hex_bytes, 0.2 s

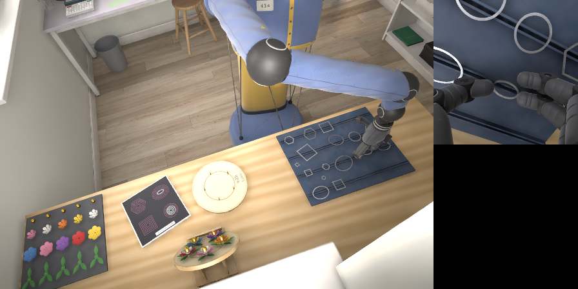R 469 1042 573, 0 100 0, 79 0 62, 31, tips 0 -28 158, 15 24 159, -15 27 160. Base. Camera 1848, -11 84 53, 99 13 0

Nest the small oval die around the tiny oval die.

7FF8017FB800800800D028008008008007F17FE800800800800800800
